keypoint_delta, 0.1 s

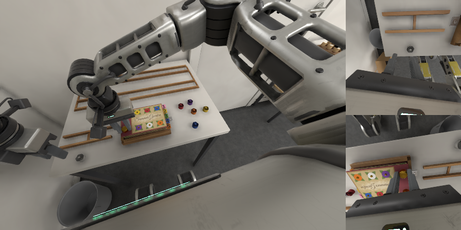R -172 359 195, 0 100 0, -94 0 -35, 22. L -345 342 98, 0 100 0, 100 0 1, 34. Base. Head -17 55. Camera 1205, 0 82 57, 100 0 0

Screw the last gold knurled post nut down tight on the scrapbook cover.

R500500500481499481520500518
